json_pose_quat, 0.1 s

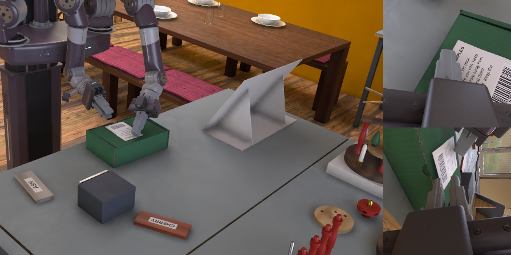R 424 -25 104, 94 0 -34, 34 0 94, 13. L 567 -13 92, 43 -71 -55, -90 -35 -25, 0. Base. Camera 1636 -946 845, -59 67 -45, 70 70 12
{"right": {"position": [0.424, -0.025, 0.104], "rotation": [0.408, 0.577, 0.580, 0.405], "gripper": 0.013}, "left": {"position": [0.567, -0.013, 0.092], "rotation": [0.166, 0.692, -0.546, 0.442], "gripper": 0.000}, "base": [0.000, 0.000, 0.000]}

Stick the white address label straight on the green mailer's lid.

{"right": {"position": [0.424, -0.032, 0.113], "rotation": [0.405, 0.577, 0.583, 0.404]}, "left": {"position": [0.566, -0.013, 0.099], "rotation": [0.166, 0.695, -0.547, 0.436]}}
